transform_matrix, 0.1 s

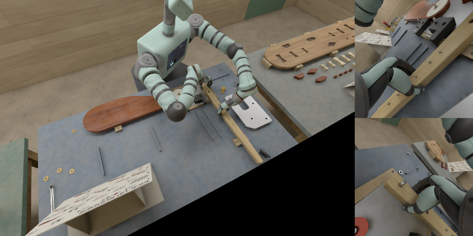R 326 16 31, 0 0 -100, 47 88 0, 32, tips 13 16 105, 18 60 105, 3 60 106. L 514 -91 29, 0 -1 -100, 49 87 -1, 32, tips 13 -16 105, 18 -60 106, 3 -60 105. Base. Camera 628 -665 845, -32 41 -85, 81 59 -3
right matrix: -0.880 0.475 -0.002 0.326 0.475 0.880 0.002 0.016 0.003 0.001 -1.000 0.031; gripper: 0.032; thumb: 0.013 0.016 0.105; index: 0.018 0.060 0.105; middle: 0.003 0.060 0.106
left matrix: -0.870 0.494 -0.003 0.514 0.494 0.870 -0.006 -0.091 0.000 -0.006 -1.000 0.029; gripper: 0.032; thumb: 0.013 -0.016 0.105; index: 0.018 -0.060 0.106; middle: 0.003 -0.060 0.105
base: 0.000 0.000 0.000

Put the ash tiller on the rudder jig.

right matrix: -0.880 0.475 -0.002 0.326 0.475 0.880 0.002 0.017 0.003 0.001 -1.000 0.031; gripper: 0.035; thumb: 0.013 0.013 0.105; index: 0.017 0.062 0.105; middle: 0.003 0.063 0.106
left matrix: -0.869 0.494 -0.003 0.514 0.494 0.869 -0.005 -0.091 0.000 -0.005 -1.000 0.029; gripper: 0.035; thumb: 0.013 -0.014 0.105; index: 0.018 -0.063 0.106; middle: 0.003 -0.063 0.106
